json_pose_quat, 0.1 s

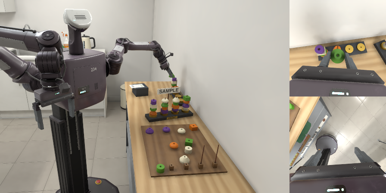R 331 -293 318, 0 0 -100, 0 -100 0, 110. L 109 851 189, 49 30 -82, 53 -85 0, 46. Base. Camera 994 -640 702, -57 73 -38, 78 62 3
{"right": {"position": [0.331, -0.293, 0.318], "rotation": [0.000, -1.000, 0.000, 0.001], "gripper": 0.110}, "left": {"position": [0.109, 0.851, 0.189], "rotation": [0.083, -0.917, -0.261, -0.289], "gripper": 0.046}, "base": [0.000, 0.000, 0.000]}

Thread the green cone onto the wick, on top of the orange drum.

{"left": {"position": [0.113, 0.853, 0.188], "gripper": 0.036}}
